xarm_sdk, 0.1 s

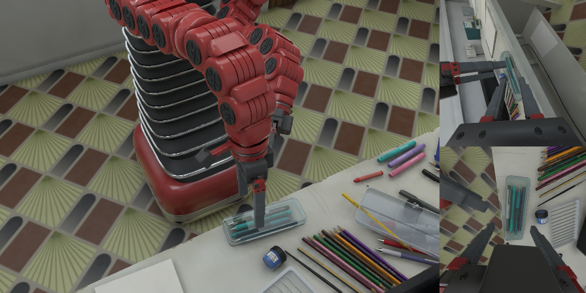R 769 -177 64, 20 -3 -98, 96 -16 21, 80. L 710 -113 51, 67 -57 -47, -37 30 -88, 28. Camera 1131 -425 757, -58 29 -76, 45 89 0
right.set_servo_cartesian([769.4, -177.4, 64.3, 168.1, -0.5, 80.5])
right.set_gripper_position(850)
left.set_servo_cartesian([709.6, -113.4, 51.4, -118.2, -0.6, -130.2])
left.set_gripper_position(297)

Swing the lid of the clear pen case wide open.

right.set_servo_cartesian([769.5, -175.4, 64.2, 167.8, -0.2, 81.6])
left.set_servo_cartesian([709.3, -114.7, 51.0, -117.9, -0.3, -130.5])
